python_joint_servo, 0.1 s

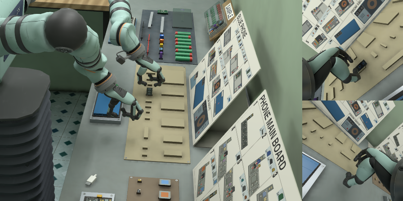R joints 114 54 -119 130 -155 77 -77, 449 -144 55, 0 0 -100, 99 -17 -1, 26, tips 13 13 90, 13 66 91, 5 37 62. L joints 86 52 -89 113 66 -82 117, 515 108 28, 0 0 -100, -100 1 0, 12, tips 14 -22 91, 14 -57 92, 5 -36 62. Torso joints 229. Base. Camera 530 -1356 853, -1 86 -52, 100 4 5
right.servo_j([1.994, 0.949, -2.081, 2.266, -2.698, 1.345, -1.345])
right.gripper.move(0.026)
right.move_thumb(0.013, 0.013, 0.090)
right.move_index(0.013, 0.066, 0.091)
right.move_middle(0.005, 0.037, 0.062)
left.servo_j([1.508, 0.910, -1.553, 1.968, 1.160, -1.434, 2.034])
left.gripper.move(0.012)
left.move_thumb(0.014, -0.022, 0.091)
left.move_index(0.014, -0.057, 0.092)
left.move_middle(0.005, -0.036, 0.062)
torso.move(0.229)
base.move(0.000, 0.000, 0.000)

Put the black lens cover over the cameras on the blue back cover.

right.move_thumb(0.013, 0.013, 0.091)
right.move_middle(0.005, 0.037, 0.063)
left.servo_j([1.503, 0.903, -1.555, 1.964, 1.153, -1.434, 2.038])
left.move_thumb(0.014, -0.022, 0.090)
left.move_index(0.014, -0.057, 0.091)
